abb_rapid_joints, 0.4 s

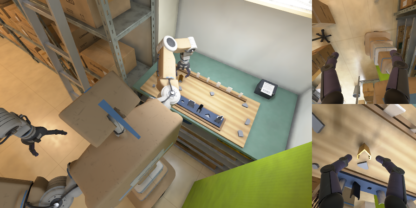R joints 111 38 105 77 66 21 -62, 215 -682 93, 0 0 -100, -83 -55 0, 60, tips 0 -38 146, 0 38 146. L joints 133 39 -105 122 -84 34 -99, 318 258 255, 0 0 -100, 0 -100 0, 126, tips 0 75 146, 0 -74 147. Torso joints 542. Base. Camera -211 46 979, 37 -38 -85, -72 -70 0
T_ROB_R: MoveAbsJ [111.1,38.4,105.3,77.2,65.7,21.2,-61.8], vmax, fine, tool0;
T_ROB_R: g_MoveTo 59.8;
T_ROB_R: Set_thumb [0.0,-38.5,145.8];
T_ROB_R: Set_index [0.0,37.9,146.1];
T_ROB_L: MoveAbsJ [132.5,39.0,-104.5,122.1,-83.7,33.7,-99.1], vmax, fine, tool0;
T_ROB_L: g_MoveTo 126.1;
T_ROB_L: Set_thumb [0.0,74.6,146.0];
T_ROB_L: Set_index [0.0,-74.0,146.6];
Set_torso [541.6];
Set_base [0.0,0.0,0.0];

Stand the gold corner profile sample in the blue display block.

T_ROB_R: MoveAbsJ [109.1,39.0,107.2,76.7,64.7,19.9,-61.8], vmax, fine, tool0;
T_ROB_R: g_MoveTo 30.2;
T_ROB_R: Set_thumb [0.0,-21.2,145.9];
T_ROB_R: Set_index [0.0,22.5,146.3];
